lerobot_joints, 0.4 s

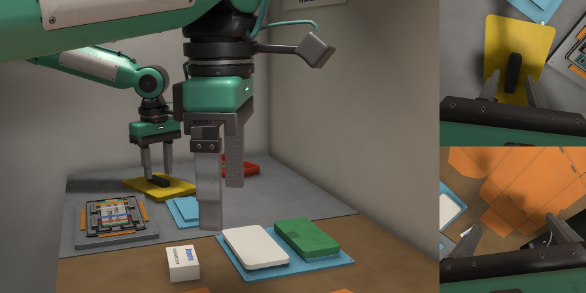R joints 41 10 -63 87 40 -98 60, 530 11 194, 0 0 -100, 0 -100 0, 110. L joints -32 36 15 96 40 -71 -49, 259 556 44, 1 0 -100, -65 -76 -1, 43. Torso joints 824. Base. Camera 622 -423 353, -21 95 -24, 98 21 -3
{"right_j1.pos": 40.5, "right_j2.pos": 10.4, "right_j3.pos": -62.8, "right_j4.pos": 86.6, "right_j5.pos": 40.2, "right_j6.pos": -97.5, "right_j7.pos": 60.4, "right_grip.pos": 100, "left_j1.pos": -32.4, "left_j2.pos": 36.0, "left_j3.pos": 14.7, "left_j4.pos": 96.2, "left_j5.pos": 40.2, "left_j6.pos": -70.9, "left_j7.pos": -48.7, "left_grip.pos": 39, "t1.pos": 823.8, "forward.pos": 0.0, "left.pos": 0.0, "turn_left.pos": 0.0}

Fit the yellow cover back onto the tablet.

{"right_j1.pos": 40.5, "right_j2.pos": 10.4, "right_j3.pos": -62.8, "right_j4.pos": 86.6, "right_j5.pos": 40.2, "right_j6.pos": -97.5, "right_j7.pos": 60.4, "right_grip.pos": 100, "left_j1.pos": -32.4, "left_j2.pos": 35.6, "left_j3.pos": 14.8, "left_j4.pos": 94.7, "left_j5.pos": 41.2, "left_j6.pos": -69.2, "left_j7.pos": -50.2, "left_grip.pos": 39, "t1.pos": 823.8, "forward.pos": 0.1, "left.pos": 0.1, "turn_left.pos": 0.0}
